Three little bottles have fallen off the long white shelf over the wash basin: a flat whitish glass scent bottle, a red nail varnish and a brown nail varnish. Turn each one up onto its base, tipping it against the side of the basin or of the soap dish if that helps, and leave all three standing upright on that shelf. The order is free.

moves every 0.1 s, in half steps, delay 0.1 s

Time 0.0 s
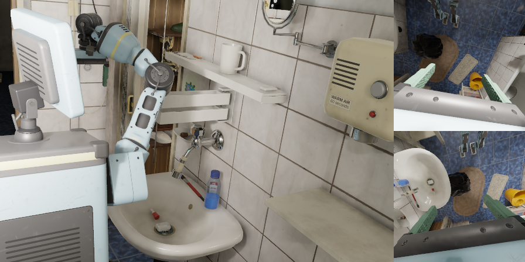C520 R412595603500600501414500450110e476578581 L306595535500600501413500450110e291578470

hold
R498500499499498502500
R494498495493496505500
R488498490487492510500
R482496487481488513497
R480496483476484516500
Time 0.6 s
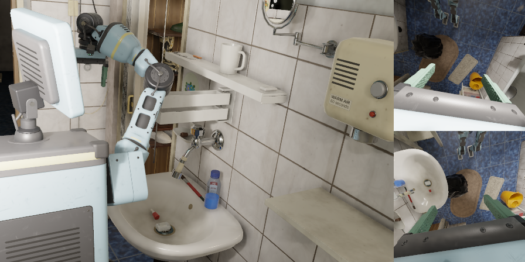C520 R411594601496600496415494447110e476579582 L306595535500600501413500450110e291578470

R477494481473482517500
R477494481472482518500
R477492481472482518497
R480492483472484518500e493514515
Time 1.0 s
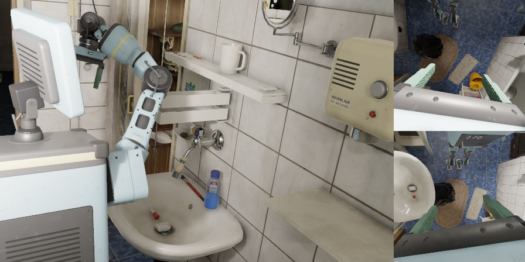C520 R406593597486596476425473440107e474582586 L306595535500600501413500450110e291578470

R481492482475482518500
R483492483475482518500
R484494484472482518496
R486492486472482518500
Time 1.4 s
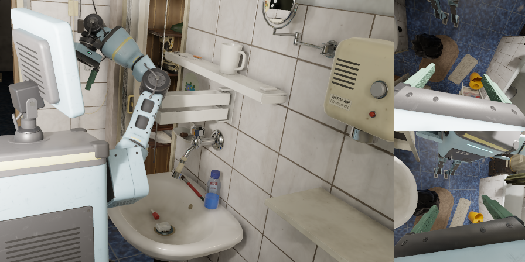C520 R402591593478586454438452438104e472586590 L306595535499600501413500450110e291578470

R488490487473482517500
R488490487473482517500
R488492487473482517497
R490492487475482518500e490518515
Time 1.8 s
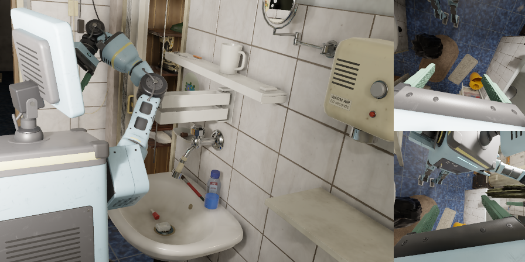C520 R399589590476571434454432443100e470591594 L306595535499600501413500450110e291578470

R492490488472482518500
R493490489472482518500
R493490489473480517496
R495492491473480517500
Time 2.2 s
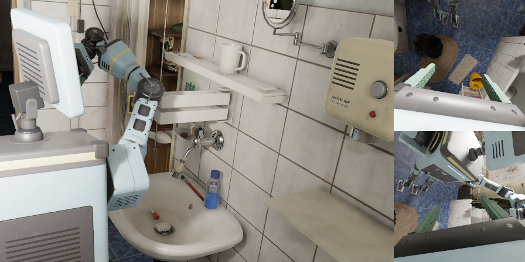C520 R397587588478553418472416453097e467596598 L306595535500600500413500450110e291578470

R496492492473482517500
R498492493473482517500e479546525
R499492492473480517495e471556528
R500492494473480517500e471560525
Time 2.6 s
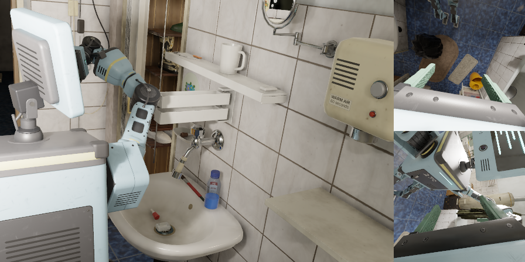C520 R396585586485533407490406468093e463604602 L306595535499600501413500450110e291578470

R501492496474480515500e469558521
R504492495474480515500e467556517
R505492497473480517495e470552514
R505494497472478515500e468554510
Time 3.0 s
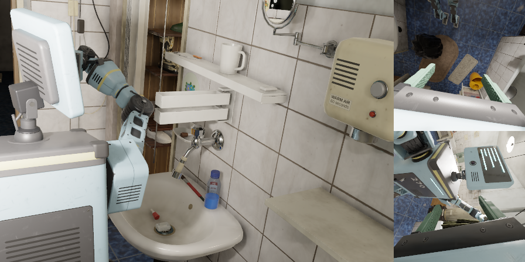C520 R397584585497512401505401487088e456617607 L306595535500600500413500450110e291578470

R507500498473478514497e463562510
R510494498474478515500e464558506
R510498501476480513500e465554502
R507498501481484510500e472542500
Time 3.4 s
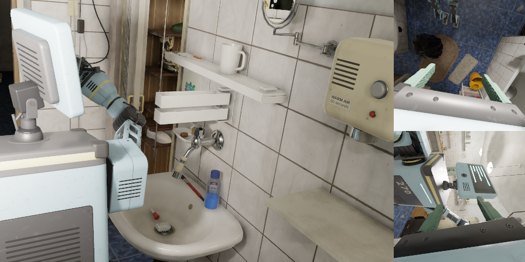C520 R399583584515490402517402512080e447632609 L306595535500600500413500450110e291578470

R506498500486488507500
R503502503492494504500e487520500
hold
hold
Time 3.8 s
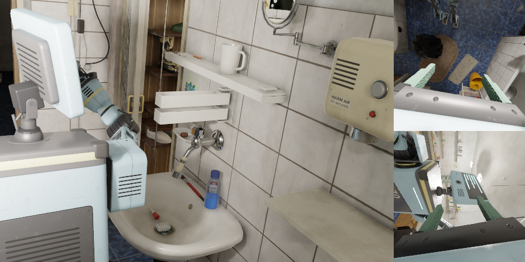C520 R400582584523483404521405522080e444636609 L306595535500600500413500450110e291578470

hold
R501500498500498500497
R503500500496496502497
R504500501492492504500e486520498
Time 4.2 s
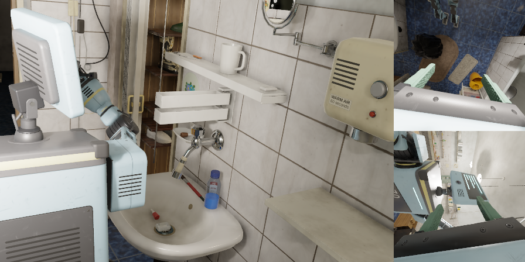C520 R400582584524483404521405523077e444637609 L306595535500600501413500450110e291578470

R509502502486486507500e473536495
R512504505481482510494e465548492
R518504507478478513500e463552488
R522508511477476512496e462554483
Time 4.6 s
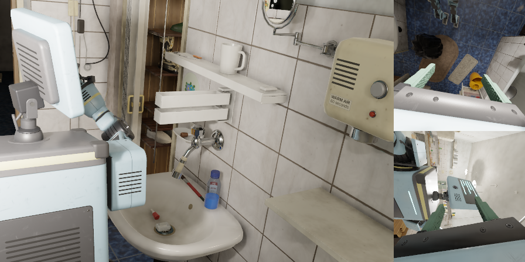C520 R402583585533475409523409533071e439643608 L306595535500600500413500450110e291578470

R527510515477474512500e461556481
R529512519477472512495e461554478
R530518523480472512500e462554476
R533520525481470510496e465550473
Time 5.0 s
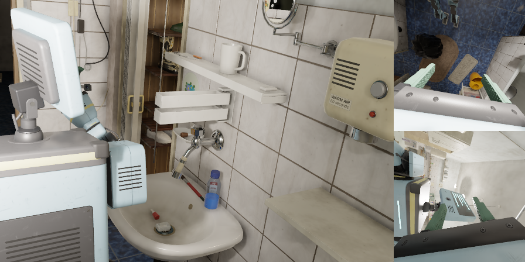C520 R408585588553464423522418553062e431655604 L306595535500600500413500450110e291578470

R538524532483470511500e466550472
R542526538483470511495e469546471
R544528544483468511500e476544472
R547530550484468513496e475542468
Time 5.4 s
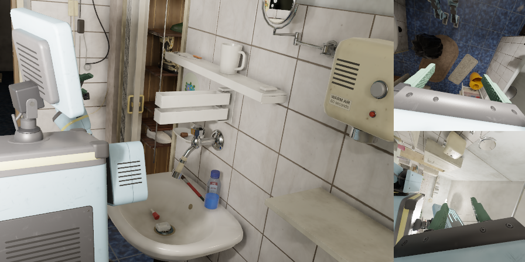C520 R416590595571460442515428568053e424666598 L306595535500600500413500450110e291578470

R549534554484470513500
R550536558486470514497e487534476
R553538565486468514500
R553540571486468514500
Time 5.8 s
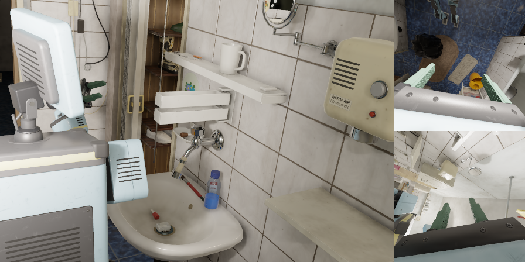C520 R427597607586462465505438578046e420674592 L306595535500600500413500450110e291578470

R553540573484470516500
R555540575484470516500
R555542578483472517500e511518493
R555542580483472517500e514514499
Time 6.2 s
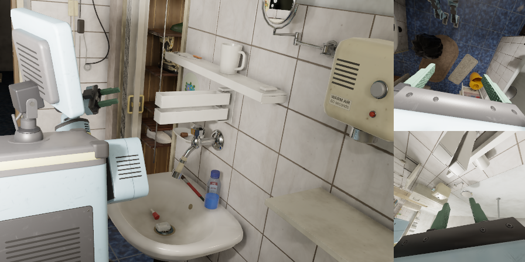C520 R439606623595470490492447584046e421680589 L306595535500600501413500450110e291578470

R555544583483472517500e513512497
R555546583483472517500e511512499
R556544586480472517500e512506502
R556548586477474518500e512504505
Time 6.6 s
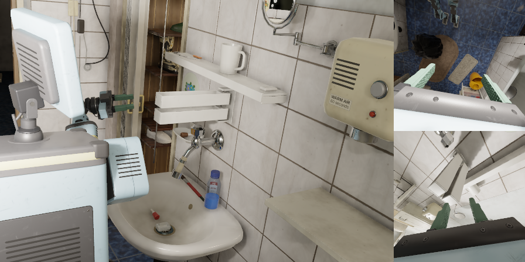C520 R451615641598483513481456588046e423683589 L306595535500600501413500450110e291578470

R556546586480476517500e512498507
R556548586480476517500e515496510
R554546585477476518500e517490514
R554548585476476516500
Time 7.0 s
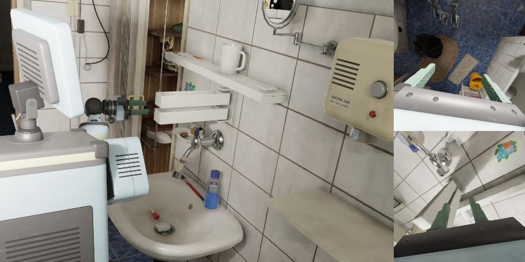C520 R463626660595499532469466589046e426683590 L306595535500600501413500450110e291578470

R555548583477476518500
R554550582477478518500
R554552582476480516500
R555554580475480518500
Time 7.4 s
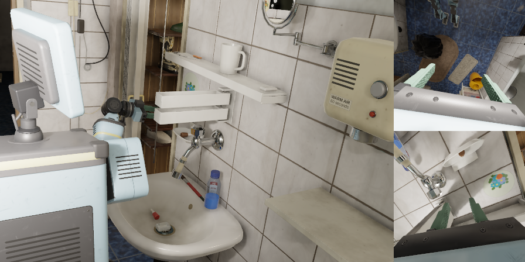C520 R475637678587518547458476588046e430679594 L306595535500600501413500450110e291578470

R556556576475480518500
R555556572475482518500
R553558568473484517500
R549556560476484516500
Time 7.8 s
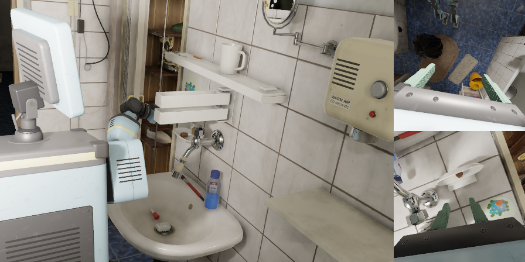C520 R487650695576538553449486585046e437670601 L306595535500600501413500450110e291578470

R536546541481488513500
R523528525488494508500
R511512512
hold
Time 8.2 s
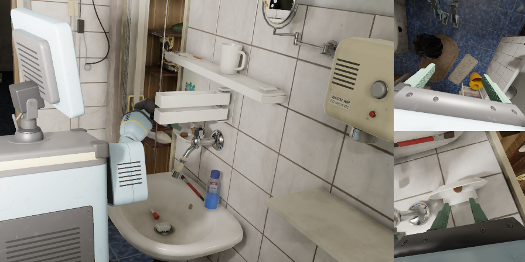C520 R495660704567552552443492582046e445662606 L306595535500600501413500450110e291578470

hold
hold
R506506505
R514514512
